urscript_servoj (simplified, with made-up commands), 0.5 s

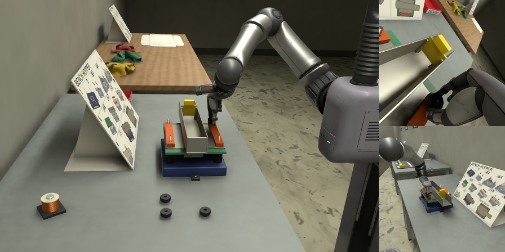R joints 144 32 44 117 -74 -96 147, 418 -168 109, 0 0 -100, 8 -100 0, 13, tips 12 21 105, 12 57 106, 5 37 62, -8 34 55. Torso joints 633. Base. Camera 612 885 522, -11 -92 -38, -99 10 4
servoj([2.5065, 0.5591, 0.7751, 2.0413, -1.2872, -1.6724, 2.5646])
rq_move(212)
set_thumb([0.012, 0.021, 0.105])
set_index([0.012, 0.057, 0.106])
set_middle([0.005, 0.037, 0.062])
set_ring([-0.008, 0.034, 0.055])
set_torso([0.633])
set_base([0.000, 0.000, 0.0000])

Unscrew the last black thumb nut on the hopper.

servoj([2.6681, 0.9706, 0.7167, 2.3689, -1.7454, -1.3305, 1.6914])
rq_move(255)
set_thumb([0.017, 0.056, 0.088])
set_index([0.019, 0.022, 0.087])
set_middle([0.006, 0.037, 0.058])
set_ring([-0.008, 0.034, 0.052])
set_base([0.000, 0.000, 0.0001])
